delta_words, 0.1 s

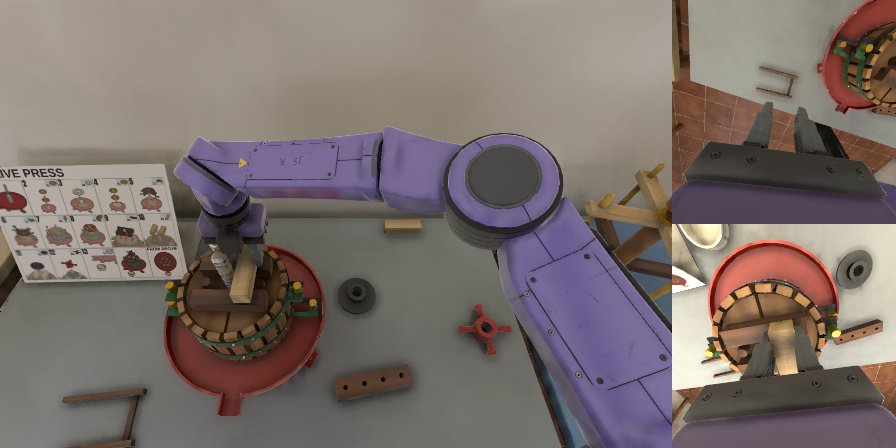R -161 500 316, 0 100 0, 100 0 0, 29. L -460 392 145, 0 100 0, 98 0 17, 32. Base. Head 0 52. Camera 754, 0 79 62, 100 0 0

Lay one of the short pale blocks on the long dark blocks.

R left 1 down 8 near 1 close 10 L right 0 B500500500 E500499
